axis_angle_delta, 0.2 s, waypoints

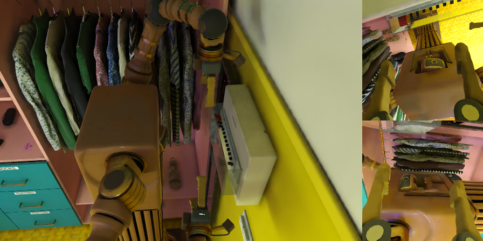R 256 -213 1335, 10 99 -9, -18 -7 -98, 100. L 299 -7 1561, 0 0 -100, 0 -100 0, 100. Camera 178 -645 2039, 5 73 -68, 100 -7 0

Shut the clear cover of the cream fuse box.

done
